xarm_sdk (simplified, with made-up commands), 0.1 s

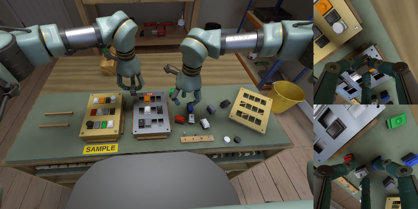R 478 -142 111, 0 0 -100, 37 -93 0, 38, tips 0 -27 147, 23 14 147, -23 14 146. L 546 64 137, 5 0 -100, 100 -7 5, 19, tips 0 16 146, 15 -8 146, -17 -8 146. Base. Head -4 52. Camera 102 -6 581, 61 -4 -79, -7 -100 0
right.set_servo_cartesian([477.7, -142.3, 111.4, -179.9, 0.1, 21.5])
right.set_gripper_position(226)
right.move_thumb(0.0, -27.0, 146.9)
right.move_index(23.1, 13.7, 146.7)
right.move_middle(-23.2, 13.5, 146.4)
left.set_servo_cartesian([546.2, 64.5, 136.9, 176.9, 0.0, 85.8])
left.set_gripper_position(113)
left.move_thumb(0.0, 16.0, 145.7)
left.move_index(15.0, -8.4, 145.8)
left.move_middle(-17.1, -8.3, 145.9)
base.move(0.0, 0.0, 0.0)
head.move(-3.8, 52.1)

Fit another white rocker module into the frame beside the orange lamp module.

right.set_servo_cartesian([477.6, -161.1, 112.0, -179.8, 0.1, 8.5])
right.set_gripper_position(225)
right.move_thumb(0.0, -27.1, 146.9)
right.move_index(23.2, 14.0, 146.7)
right.move_middle(-23.0, 13.1, 146.4)
left.set_servo_cartesian([543.5, 33.6, 116.6, 176.5, 0.4, 89.5])
left.set_gripper_position(24)
left.move_thumb(0.0, 11.9, 144.1)
left.move_index(1.5, -4.4, 139.1)
left.move_middle(-5.1, -5.1, 140.8)
base.move(-0.1, 0.1, 0.0)
